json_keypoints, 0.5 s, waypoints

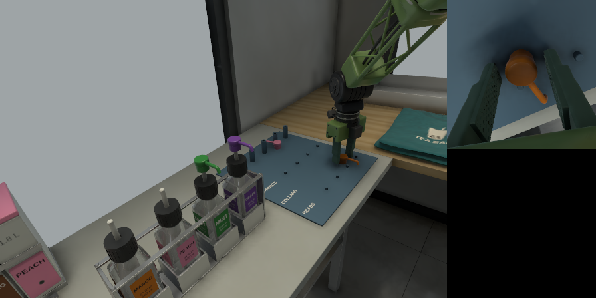R 948 -244 13, 0 0 -100, 10 -100 0, 46. Base. Camera 392 311 500, 84 -25 -49, -35 -93 -13
{"arm": {"points": [948.6, -244.9, 132.5, 945.2, -211.5, 12.7, 951.6, -277.3, 12.4]}, "base": [0.0, 0.0, 0.000]}

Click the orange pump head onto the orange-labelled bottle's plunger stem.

{"arm": {"points": [947.9, -244.8, 130.1, 946.1, -224.4, 10.2, 949.9, -264.3, 10.1]}, "base": [0.0, 0.1, 0.000]}
